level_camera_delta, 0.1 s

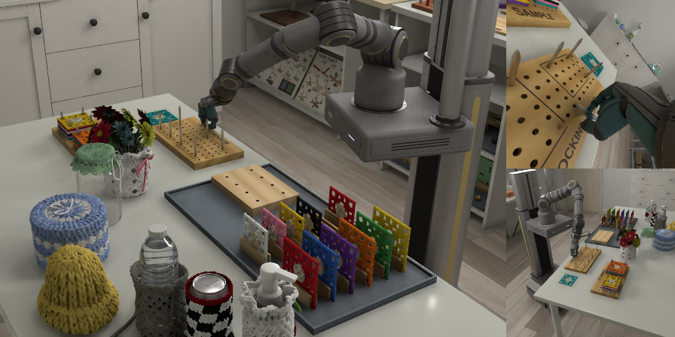R -113 798 1815, 0 100 0, -54 0 84, 0, tips 15 33 90, 15 47 93, 5 37 57. Base. Camera 828, 1 45 89, 100 -1 0

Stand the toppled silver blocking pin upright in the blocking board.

R500506500t501503498i501497499m500500499
